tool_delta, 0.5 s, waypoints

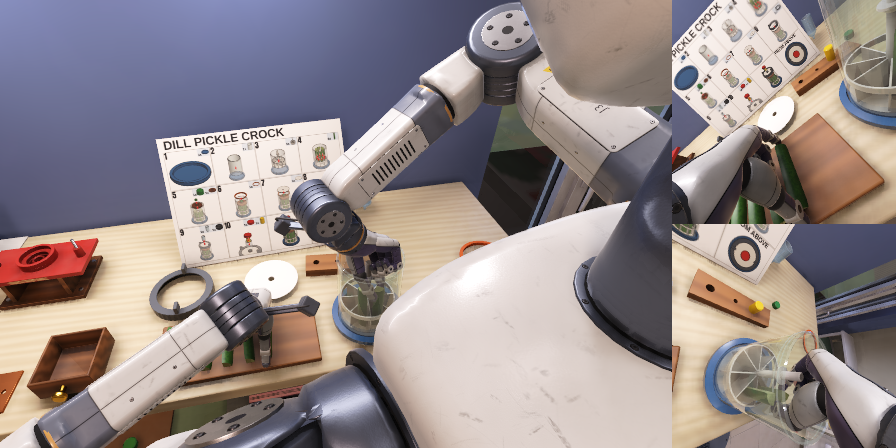R 61 508 438, 25 91 -34, 52 17 84, 7, tips 15 30 124, 15 60 125, 7 44 71, -10 41 63, -21 40 57. L -148 594 409, 0 100 0, 15 0 -99, 72, tips 15 12 123, 15 -105 123, 6 -44 74, -10 -41 65, -21 -39 59. Base. Camera 621, -1 63 78, 100 2 0

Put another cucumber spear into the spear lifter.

R500500500500500500501t500499500i500501500m500500499r500500499l500500500 L500500500500500500481t500493502i500508503m500500500r500500499l500500500 B500500500
